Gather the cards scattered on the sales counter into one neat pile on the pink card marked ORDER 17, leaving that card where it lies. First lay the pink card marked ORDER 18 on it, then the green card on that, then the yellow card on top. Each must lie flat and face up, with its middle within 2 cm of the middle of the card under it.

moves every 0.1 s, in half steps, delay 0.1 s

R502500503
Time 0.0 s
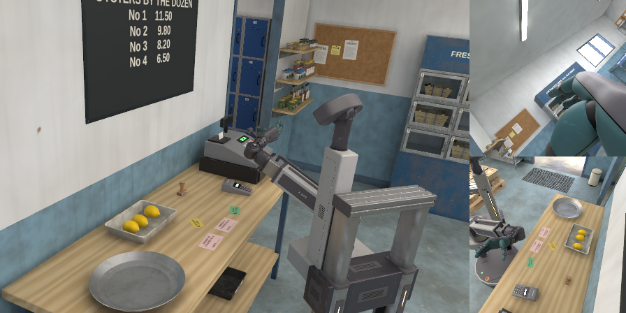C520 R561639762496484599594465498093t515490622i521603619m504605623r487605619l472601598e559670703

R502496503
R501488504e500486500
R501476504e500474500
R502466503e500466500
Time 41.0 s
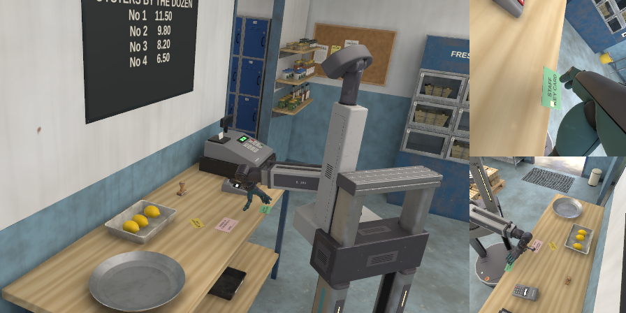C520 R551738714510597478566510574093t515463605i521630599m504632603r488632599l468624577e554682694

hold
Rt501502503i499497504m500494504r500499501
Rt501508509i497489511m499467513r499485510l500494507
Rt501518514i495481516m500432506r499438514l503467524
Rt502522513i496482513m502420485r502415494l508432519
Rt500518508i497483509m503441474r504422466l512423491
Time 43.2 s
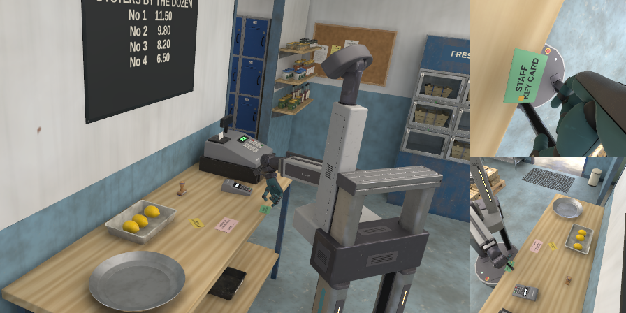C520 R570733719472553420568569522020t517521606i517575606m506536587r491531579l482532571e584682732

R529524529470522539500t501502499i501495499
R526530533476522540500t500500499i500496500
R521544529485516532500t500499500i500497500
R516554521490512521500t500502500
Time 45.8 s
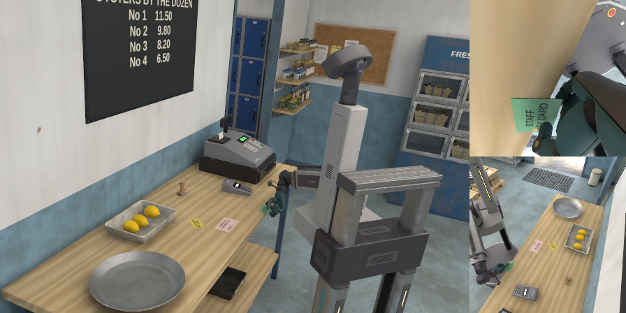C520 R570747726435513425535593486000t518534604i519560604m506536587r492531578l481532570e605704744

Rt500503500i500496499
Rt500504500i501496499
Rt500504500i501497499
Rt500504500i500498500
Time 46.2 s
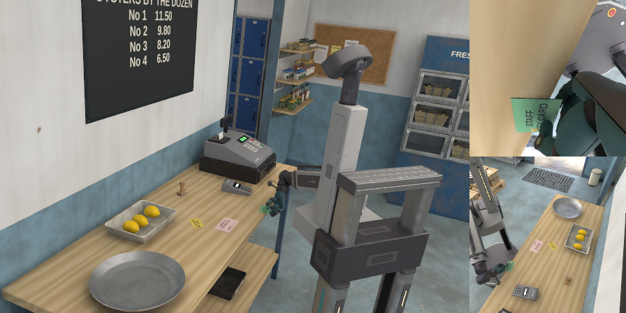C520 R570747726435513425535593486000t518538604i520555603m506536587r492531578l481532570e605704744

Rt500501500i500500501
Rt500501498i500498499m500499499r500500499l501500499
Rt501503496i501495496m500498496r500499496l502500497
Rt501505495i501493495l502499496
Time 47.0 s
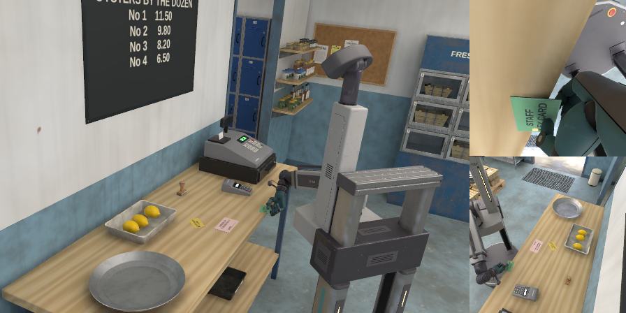C520 R570746726435513425535593486000t518539603i520552601m506534582r492530573l483531565e605703744

R472448487496502493500m500499496r500499496l501500496
R446452476492504488500t501507496m501499496r500499496
R421462464489508483500i501495497m501499496r500499496l500500498
R409476452487508480500m500499496r500499496l500500498
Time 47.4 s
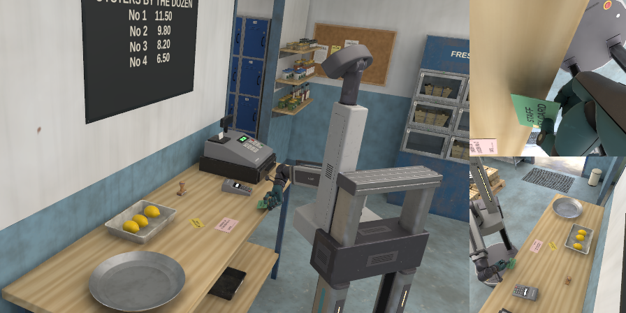C520 R563736723434515426540590483000t518540603i520551601m507532577r492529569l484530560e598695741

R409486445487508480500
R412494438487508480500m500500497r500500497l500501499
R417500432487508480500
R421506427488508479500
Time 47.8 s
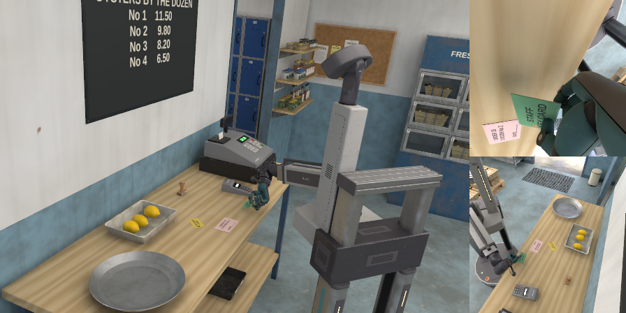C520 R543733711433519428552581472000t518540603i520551601m507531572r492528566l483530557e580693734

R426508424487508477500m500501498r500501498
R431506421487508477500
R437504419488506479500
R449502426491504482500
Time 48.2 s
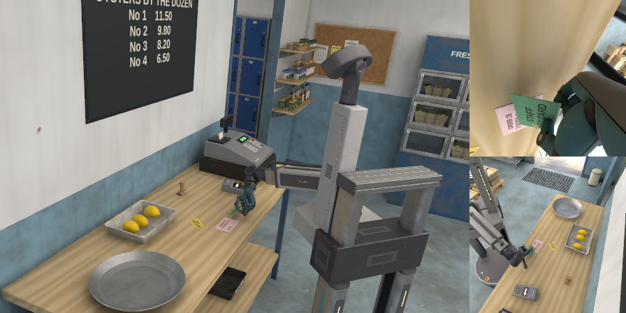C520 R526734694433525430564568463000t518540603i520551601m507532570r492529564l483531557e563694722

R461500437492504484500
R474498457495502489500
R486500476497502492500
R493500490
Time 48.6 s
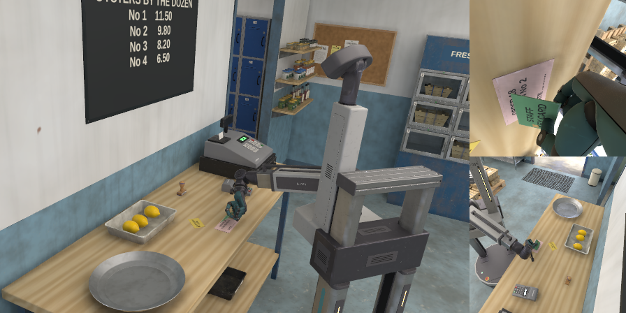C520 R517735679434530431570557458000t518540603i520551601m507533570r492529564l483531557e552695712

hold
hold
hold
R502506503
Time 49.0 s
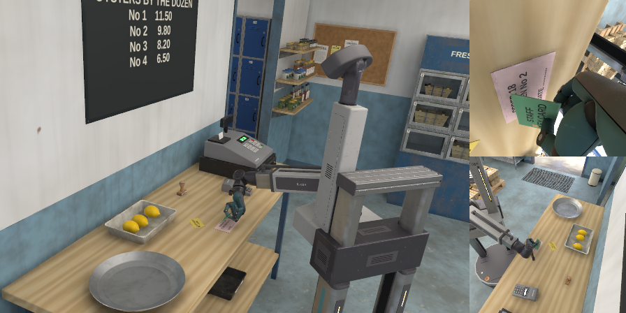C520 R516735678434530431571556457000t518540603i520551601m507533570r492529564l483531557e551695711

R503510505502500499500
R504512507503500498500
R503514505504502499500
R502512506504502499500
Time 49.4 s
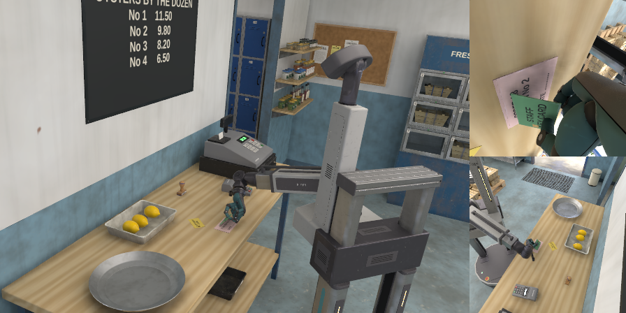C520 R516738679434532432571557458000t518540603i520551601m507533570r492529564l483531557e552697710

R502506503t501505498i501496498
Rt500502499i500499499
Rt500499500i500501500r500500501
Rr500499500
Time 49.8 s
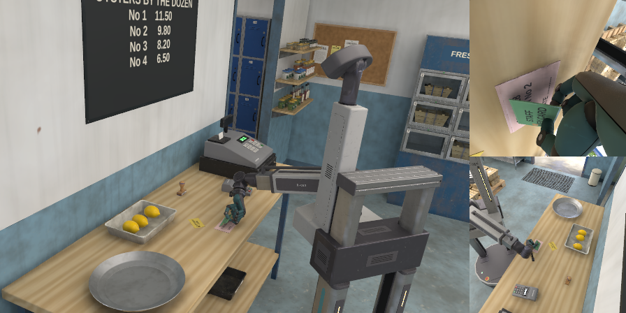C520 R516739679434533432571557458000t518540604i521552602m507533570r492529564l483531557e552697710

Rt500499500r500500499
Rt500499500i499501500r500500499
Rt500497500i499503501
Rt500492500i498509503m500500505r500500503l500500503
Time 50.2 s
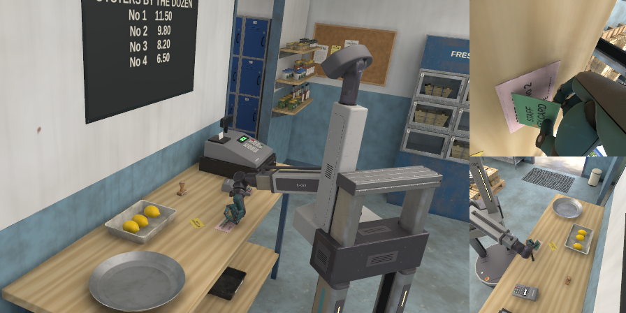C520 R516739679434533432571557458000t518538604i520553602m507533570r493529564l483531557e552697710

Rt500493501i498509502m499501510r499501506l500499506
Rt500496500m499502511l500501509
Rt500501500m500502507r499503506l500501505
Rm500501503r499502505
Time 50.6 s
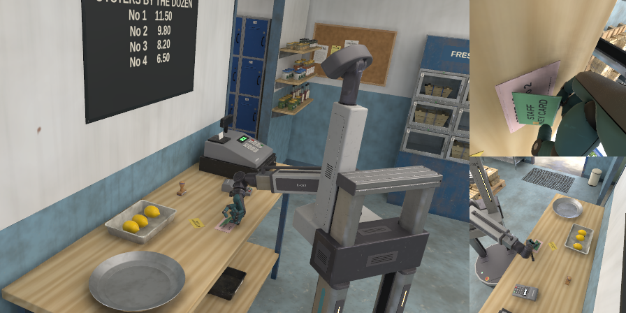C520 R516739679434533432571557458002t518531604i518563604m506534580r492530571l482531564e552697710

Rm500501503l500501502
Rm500501503r500500503l500501502
Rm500501503r500500502l500501502
Rm500501503r500500503l500501505
R507498500m500501503r500500502
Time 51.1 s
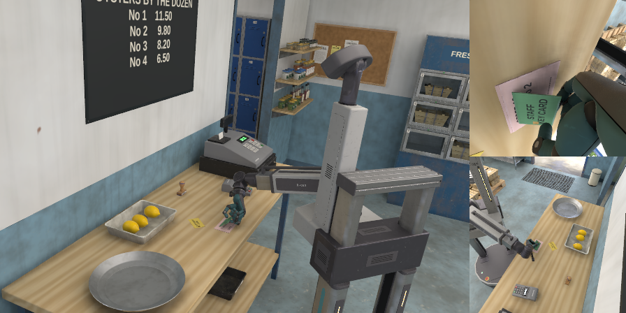C520 R516739679434533432571557458001t518533604i518563604m507535584r491531576l482532567e552697710

R513496498l500500503
R519492497
R519488497
R513478498
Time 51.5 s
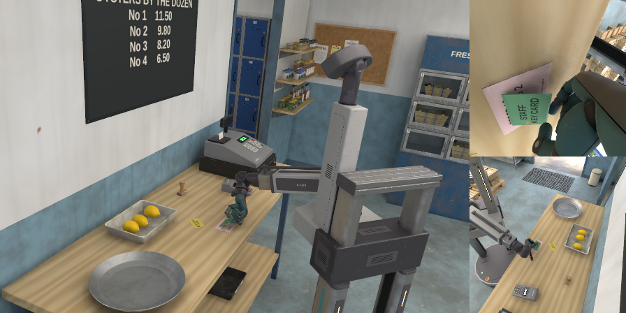C520 R520737678434533433571557458001t517533604i518563604m507536587r491531579l482532570e555695709

R506464501
R501446502
R501438502
R501448502
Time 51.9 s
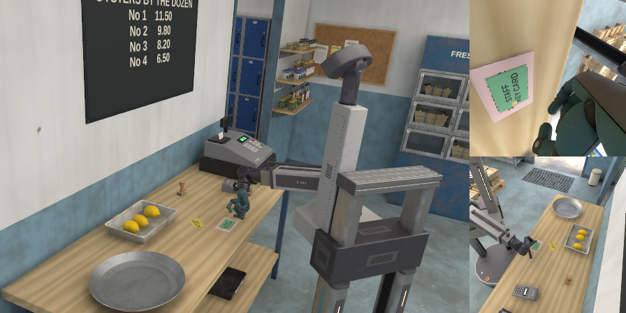C520 R520728677434533433571557458001t517533604i518563604m507536587r491531579l482532570e556690709

R499466503
R499484503
hold
hold
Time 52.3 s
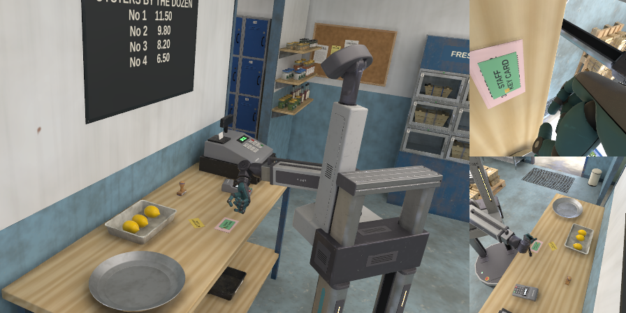C520 R520722677434533433571557458001t517533604i518563604m507536587r491531579l482532570e556683708

hold
Rt500499502i500503502m499501501
Rt501487512i498517506m499508509r499502504l500501502
Rt501463518i499542506m497540527r497519525l498508516
Rt499441505i499551498m497569523r493561536l491536532
Rt495447490i504544490m499580505r496590517l486573519
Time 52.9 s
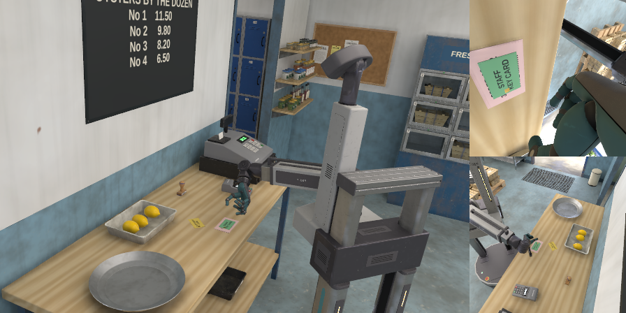C520 R520722677434533432571557458052t519509621i516593612m504559608r489542596l481537581e556683708

Rt495466483i505527488m501552492l488576494
Rt498487488i504514492m501526491r503537488l493552477
Rm500512494r502516490l500520484
Rr501509493l502508491
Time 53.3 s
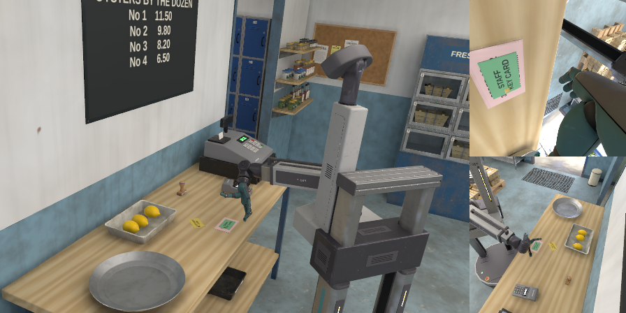C520 R520722677434533432571557458093t514464605i521630599m504629605r488626604l466619583e556683708

R498500501503496501500r500506496
R493502497510488501500l500503495
R485504491521478503500
R476508485532466505500
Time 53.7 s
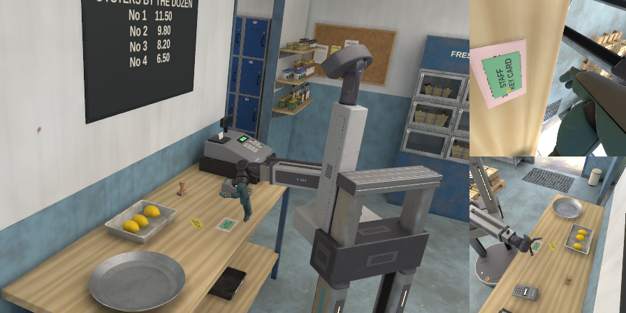C520 R519723676440538430574560470093t514464605i521630599m504632603r487632599l468623577e551681706

R472508483538458506500l501500501
R470508484538454506500
R468508485537454505500l500500501
R467508486537452505500l500501499
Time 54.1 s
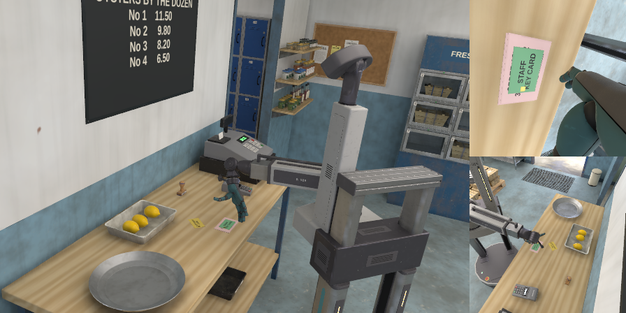C520 R514725672460554426574566508093t514464605i521630599m504632603r488632600l468623578e541677698

R464510485535452506500
R463512484535452506500
R461516485534452504500
R460518483533450502500
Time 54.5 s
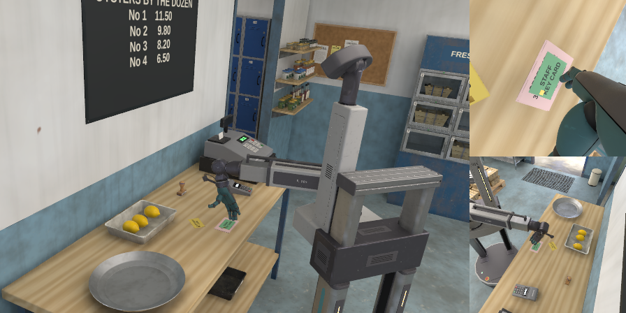C520 R506729669485573433561560552093t514464605i521631599m504632603r488632600l468624576e526673683

R459520481533450502500
R455520479534450501500
R453522476534450501500
R451522473533450500500
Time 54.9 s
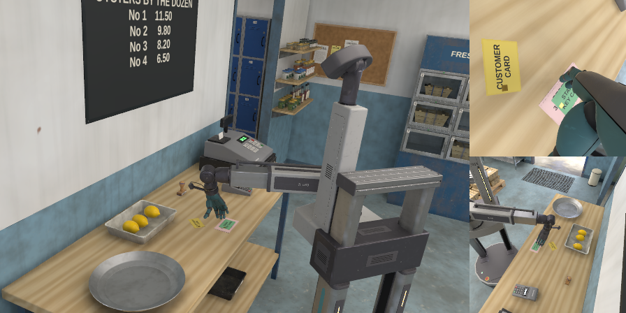C520 R497734665507588452533543584093t514464605i521631599m504632603r488632600l468624576e515675666

R451522470531452499500
R456522469531456499500
R461524470526464500500
R468528473521470498500
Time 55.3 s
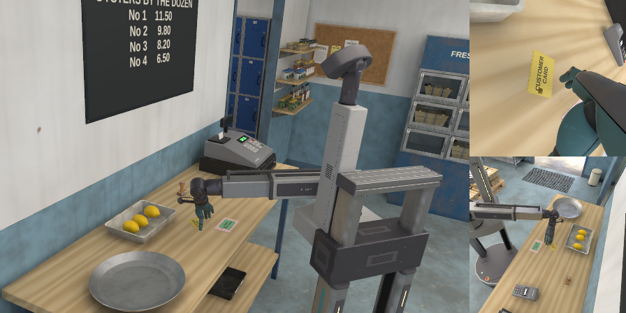C520 R487739659521596480501521598093t514464605i521631599m504632603r488632600l468624576e506681647

R478530481514478500500
R486524490510488501500
R494514494504494499500
hold
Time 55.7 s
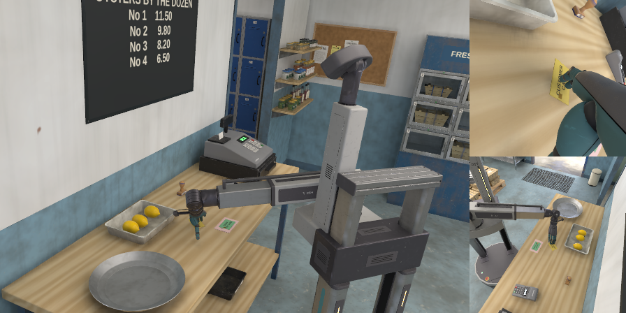C520 R483745656524597493486510599093t514464605i521631599m504632603r488632600l468624576e503688637

hold
R501500504
hold
hold
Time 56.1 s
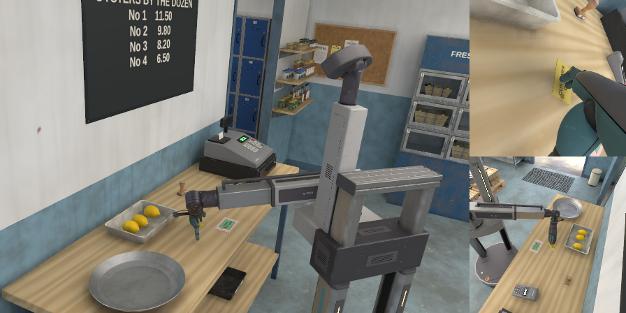C520 R483745655525597493486511598093t514464605i521631599m504632603r488632600l468624576e503689636

R499502503501500502500
R499506503
R499508503
R499508503
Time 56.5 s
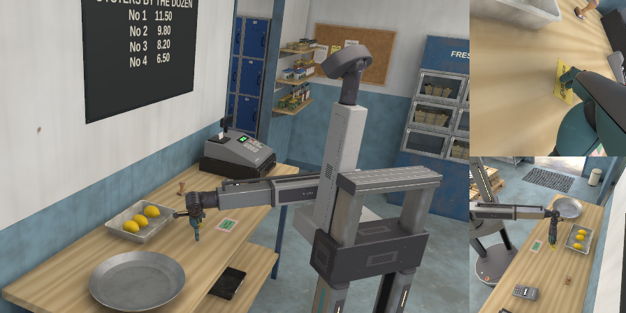C520 R482746656524597494486510599093t514464605i521631599m504632603r488632600l468624576e503690636

R501504509499502503500
R504500517498504501500
R506500527500506500500
R508500538500508500500
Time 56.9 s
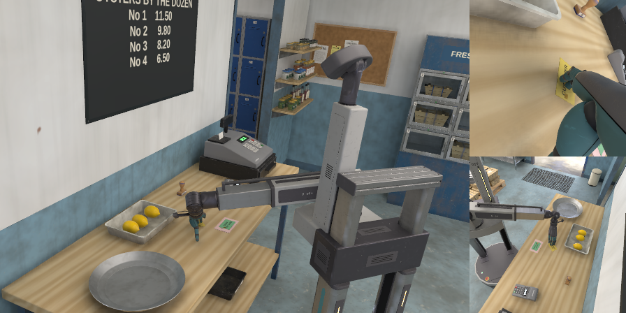C520 R482747658523597493488510599093t514464605i521631599m504633602r488632600l468624576e503691637

R510500541500510500500
R511500543500510500500m501499501
R514500543498510501500i500500501
R516500542497510499500
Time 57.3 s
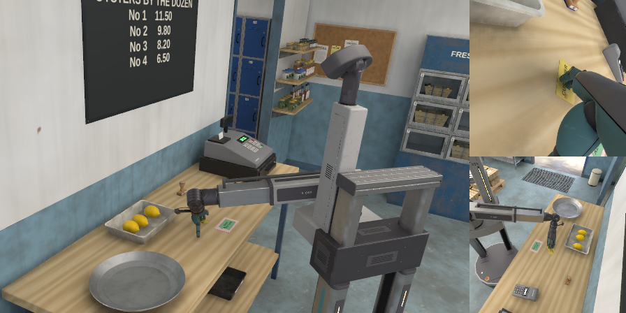C520 R485747666522597492495509599093t514464605i521631599m504632603r488632600l468624576e503691644

R517500544499512498500
R518500541500512500500
R520500542500510500500i500499500
R524500540498510501500
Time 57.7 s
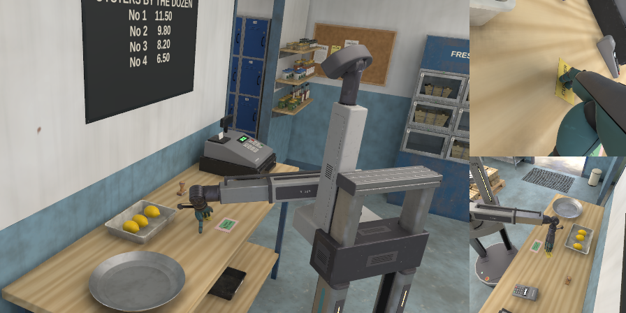C520 R488747675522597490503509599093t514464605i521631599m504632603r488632600l468624576e505691652

R524500540498510501500
R525502538499510498500
R524502537499512498500
R527500537500512500500m499499501
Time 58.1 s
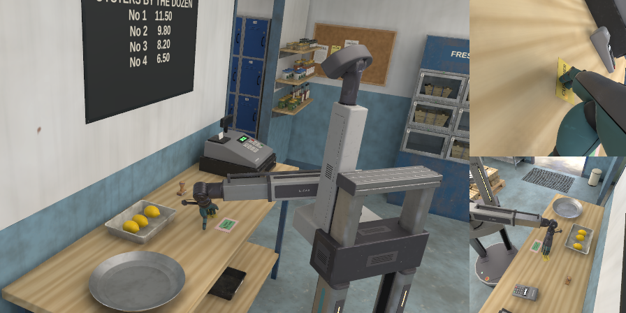C520 R494747684521597488512510599093t514464605i521630599m504632603r488632600l468624576e509691662

R529500536498510501500
R530500535497510499500
R531502532499512498500m500499500
R531502532500512500500
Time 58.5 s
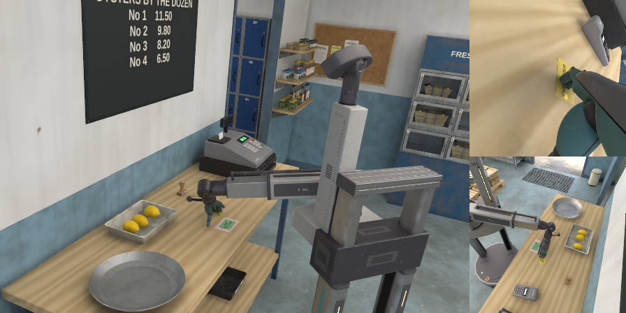C520 R499747690520597486519510598093t514464605i521630599m504632603r488632600l468624576e512690667

R531502532498510501500i500501499
R533500531498510501500
R534500530500512500500
R534500530499512498500m500499501
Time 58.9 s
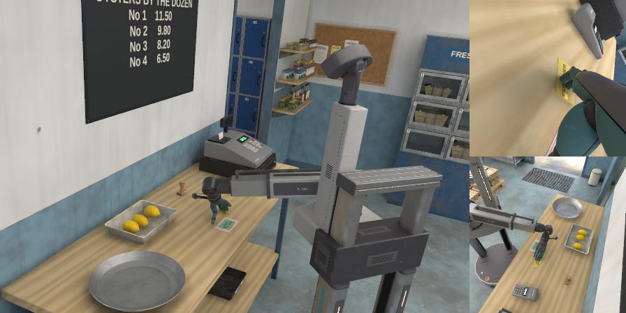C520 R506747697518597485527510596093t514464605i521631598m504632602r488632600l468624576e517690673

R536500529497510499500
R535502527498510501500
R535502527500510500500i500500501
R536502526500512500500
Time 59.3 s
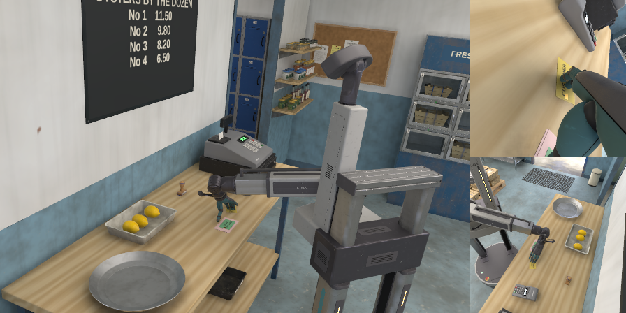C520 R515747703517597484536509593093t514464605i521631598m504632602r488632600l468624576e524690680

R536500526498512501500i500499501m500499502
R536500526497510499500
R538502525497510499500
R537502524498510501500
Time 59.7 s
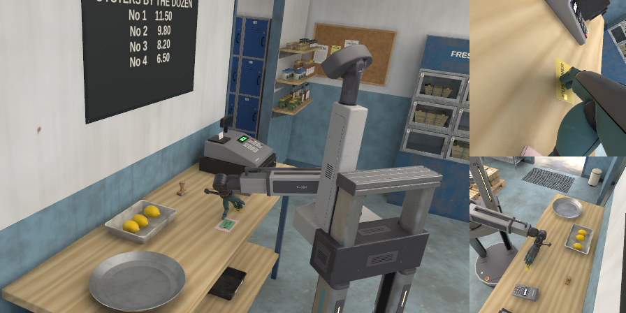C520 R522747707516597482542510590093t514464605i521631599m504633603r488632600l468624576e529690684

R537502524498512501500m501498501
R537502524498512501500
R538502525498510501500
R540502524498510501500
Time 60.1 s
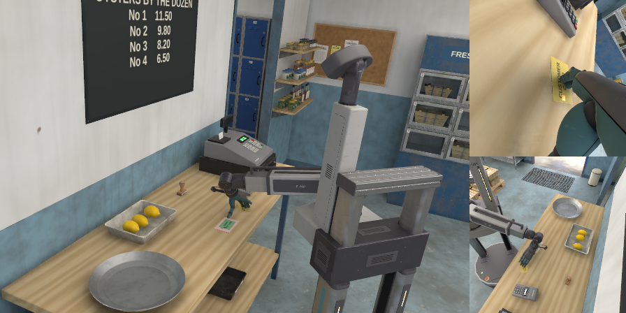C520 R530747712514597481550510586093t514464605i521630599m504633603r488632600l468624576e535690689

R539502522498510501500
R539502522497512499500m500498501
R539502522497512499500
R538504525498510501500
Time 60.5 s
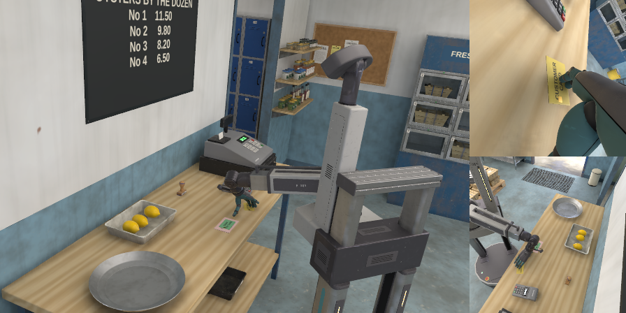C520 R538747717513597480557510582093t514464605i521630599m504632603r488632600l468624576e541690694

R539504522498510501500
R539502522498510501500m501498502
R536502522498510501500
R532504520498510501500
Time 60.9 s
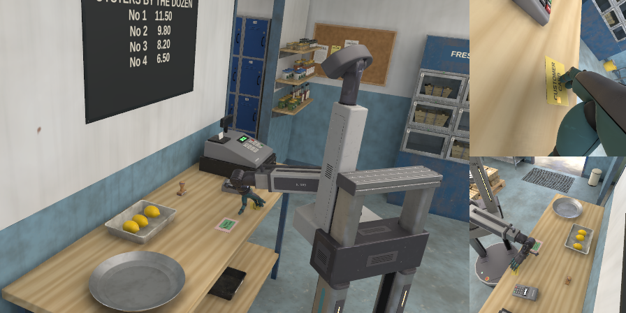C520 R546747721511597479563510577093t514464605i521630599m504632603r488632600l468624576e548690698

R524504515
R517502511498504501500
hold
hold
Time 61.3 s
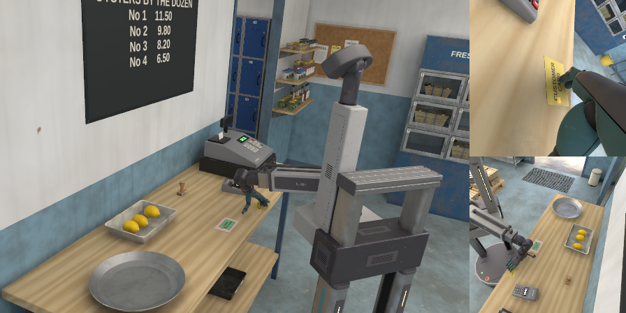C520 R551747724510597479566509574093t514464605i521630599m505632603r488632600l468624576e552690701

hold
R501492502
R499482503497500502500m499499502
R491484504m499500500
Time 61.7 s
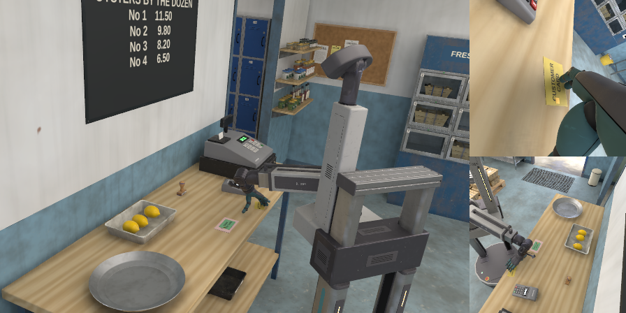C520 R551746724510597479566509574093t514464605i521630599m505631604r488632600l468624576e552689701

R483494507m499501499
R474498508
R472498509m500501499
R477498508
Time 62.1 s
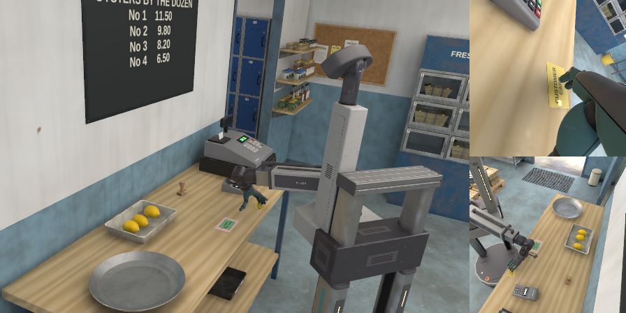C520 R546744725510597478566510574093t514464605i521630599m504632603r488632600l468624576e548687703

R487500506
R495500503
hold
hold
R503508498500498500500
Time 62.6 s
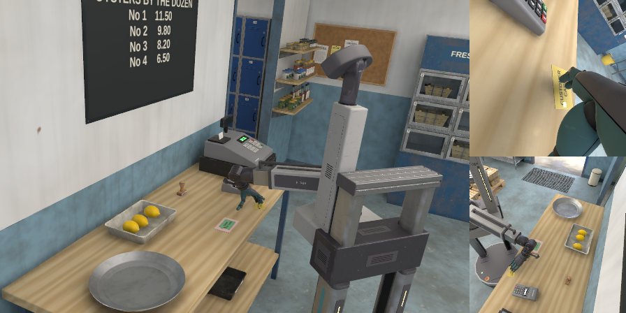C520 R544744725510597478566510574093t514464605i521630599m504632603r488632600l468624576e546687703

R505516497499496498500
R503516498
R501510502500500500500
R505506504500502500500
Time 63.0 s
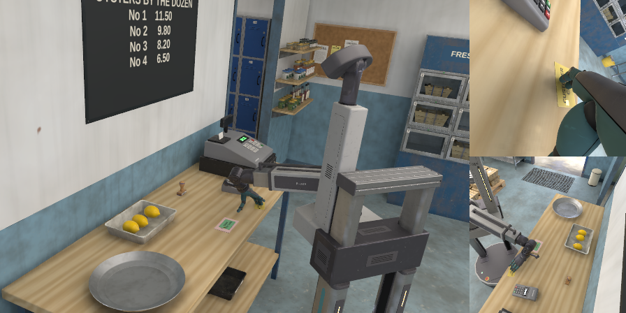C520 R544747724511597478565510575093t514464605i521630599m504632603r488632600l468624576e546690703

R510502508500504500500
R517502511498508501500
R522502515498512501500
R523502516498512501500
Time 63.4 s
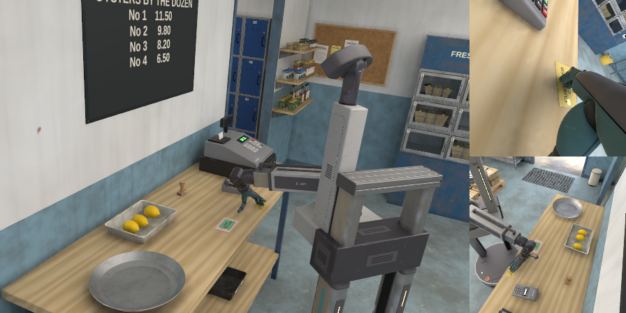C520 R546747725510597478567510573093t514464605i521631599m504633602r488632600l468624576e547690704

R523502516498510501500m501499501
R518502512498508501500
R512502507498506501500
hold
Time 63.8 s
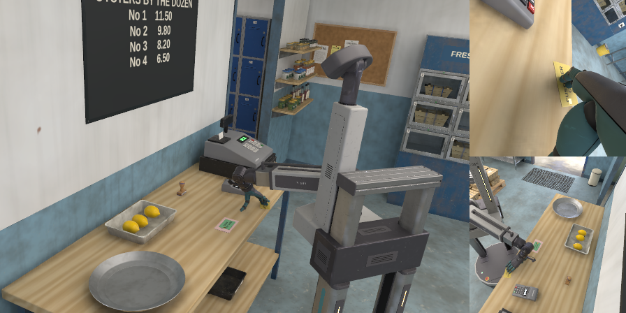C520 R550747728508597477573510568093t514464605i521630599m504633602r488632600l468624576e550690707

R502502503m500498502
hold
Rm500497502
R504502502
R509502499
R514502496
